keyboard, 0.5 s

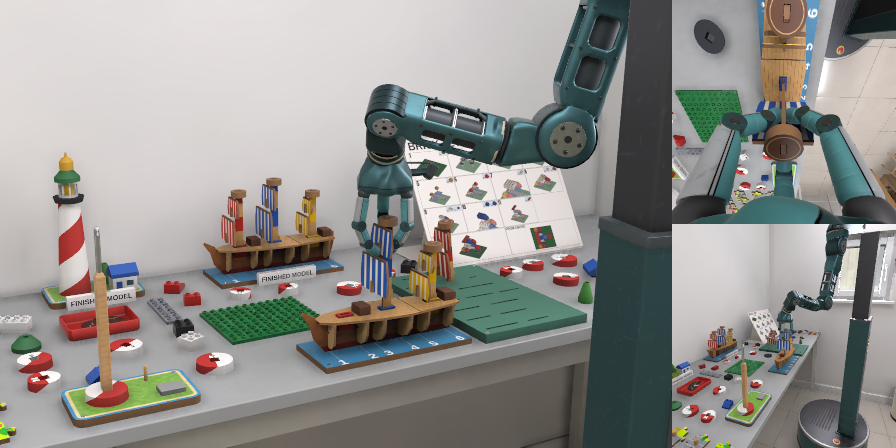R 81 406 1417, 0 100 -1, -1 -2 -100, 5, tips 0 -10 151, 7 4 151, -13 8 152. Base. Camera 1342, 0 25 97, 100 -1 0

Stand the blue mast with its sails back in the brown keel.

> f12 z14 thumb 0 7 -5 index -7 -4 -8 middle 7 -4 -8
